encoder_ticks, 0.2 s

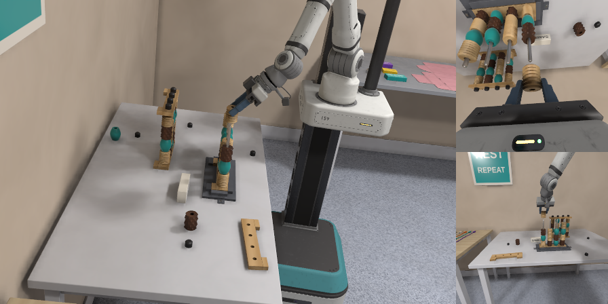R joints 30 26 118 103 -34 -59, 472 -381 310, 6 -66 -74, 100 9 0, 38. Torso joints 602. Base. Camera 1951 -324 916, -89 -3 -46, -10 99 12
2393,2349,3385,3218,1663,1372,38,602,0,0,2048

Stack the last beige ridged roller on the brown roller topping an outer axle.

2394,2355,3388,3204,1668,1388,0,602,0,0,2048
